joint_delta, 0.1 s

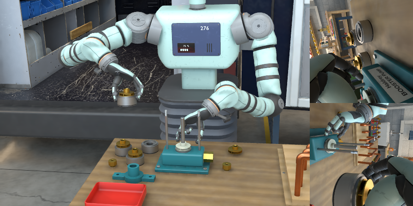R joints 52 61 -33 104 112 -67 -55, 533 -170 238, 63 14 -77, -21 98 0, 53, tips 13 7 104, 18 73 105, 4 72 105. L joints 20 13 -26 111 59 -73 -60, 465 9 74, 74 -15 -66, 20 98 0, 36, tips 12 -6 104, 13 -73 105, 5 -36 62. Torso joints 301. Base. Camera 1831 192 673, -93 -19 -32, -19 98 -4

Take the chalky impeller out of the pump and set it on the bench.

R501500500500501500501485t501519498i500486499m501494499 L505499501492501504497499t500500500i500501500m500500500 B500500500
